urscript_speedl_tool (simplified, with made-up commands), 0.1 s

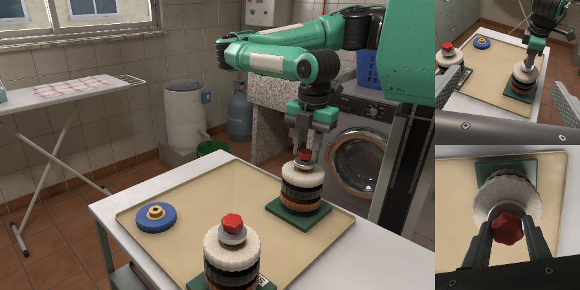R 215 351 671, 0 100 0, 75 0 -66, 37. L 408 142 437, -79 36 50, 54 4 84, 110. Base. Camera 533, 0 44 90, 100 1 0

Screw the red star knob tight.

right: speedl(in_tool([0.000, 0.000, 0.000, 0.00, 0.01, 2.00]), a=5)
right: rq_move(192)
left: speedl(in_tool([0.000, 0.000, 0.000, 0.00, 0.00, 0.00]), a=5)
left: rq_move(0)
set_base([0.000, 0.000, 0.00])
